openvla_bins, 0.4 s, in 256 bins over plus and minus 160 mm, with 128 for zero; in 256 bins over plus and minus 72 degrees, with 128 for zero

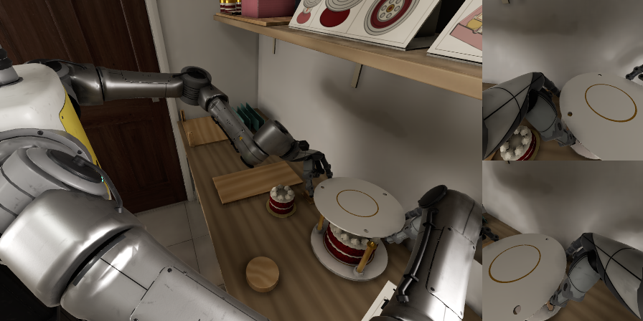R 394 166 587, -33 46 82, 78 -36 52, 58, tips 10 0 134, 16 102 135, 7 47 79, -11 44 70. L 248 75 718, 38 91 17, -71 40 -58, 58, tips 10 0 134, 16 -102 135, 7 -47 79, -11 -44 70. Base. Camera 709, -2 -82 -58

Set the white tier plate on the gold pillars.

156 131 155 128 120 123 139 128 128 128 128 128 128 128 128 128 128 128 128 145 138 145 128 120 122 141 128 128 128 128 128 128 128 128 128 128 128 128 128 128 128
